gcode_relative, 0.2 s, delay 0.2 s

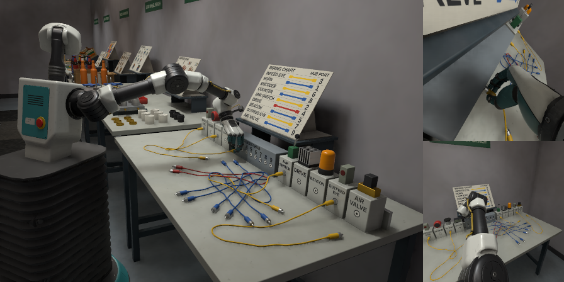R 450 -644 52, -1 1 -100, -55 -83 -1, 9, tips 16 33 125, 24 58 125, 7 56 125, -10 43 56, -22 42 51. Base. Camera -905 -1097 522, 88 37 -29, 40 -92 3

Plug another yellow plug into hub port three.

G91 G1 X4.6 Y-3.5 Z-0.1 A0.2 B0.9 C-0.4 S0.0
